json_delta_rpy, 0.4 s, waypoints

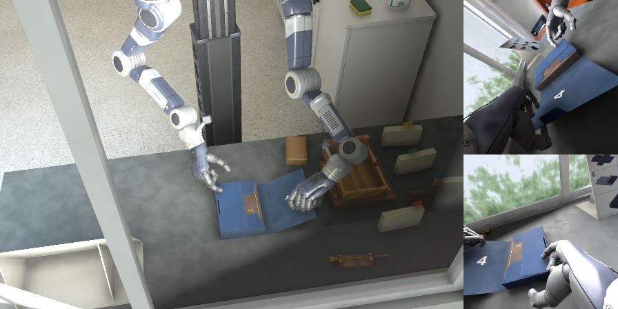R 397 -122 50, 37 65 -66, 82 -56 -10, 45, tips 14 6 121, 15 88 122, 6 44 75, -10 40 66, -21 39 60. L 580 77 41, 24 -20 -95, 0 98 -20, 20, tips 16 -22 106, 17 -71 107, 7 -44 74, -10 -40 66, -21 -39 60. Base. Camera 1387 -357 1285, -65 17 -74, 28 96 -3

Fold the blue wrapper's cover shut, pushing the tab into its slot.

{"right": {"position": {"x": -0.6, "y": -0.3, "z": -6.8}, "rotation": {"roll": 0.1, "pitch": 1.3, "yaw": -0.1}, "grip": 0.50, "thumb": {"thumb_x": -0.7, "thumb_y": 0.0, "thumb_z": 0.0}, "index": {"index_x": -3.0, "index_y": 5.4, "index_z": 0.2}, "middle": {"middle_x": 0.0, "middle_y": 0.0, "middle_z": 0.1}, "ring": {"ring_x": -0.5, "ring_y": 0.0, "ring_z": -0.1}, "little": {"little_x": 0.4, "little_y": 0.0, "little_z": 0.0}}, "left": {"position": {"x": -6.1, "y": -36.7, "z": 43.4}, "rotation": {"roll": 5.5, "pitch": 0.3, "yaw": 0.0}, "grip": 0.01, "thumb": {"thumb_x": 1.1, "thumb_y": -13.0, "thumb_z": -3.6}, "index": {"index_x": 2.3, "index_y": 13.8, "index_z": -5.1}, "middle": {"middle_x": 0.0, "middle_y": -0.1, "middle_z": -2.4}, "ring": {"ring_x": 0.0, "ring_y": 0.0, "ring_z": -3.0}, "little": {"little_x": 0.0, "little_y": 0.0, "little_z": -2.5}}, "base": {"forward": -0.1, "left": 0.1, "turn_left": 0.0}}
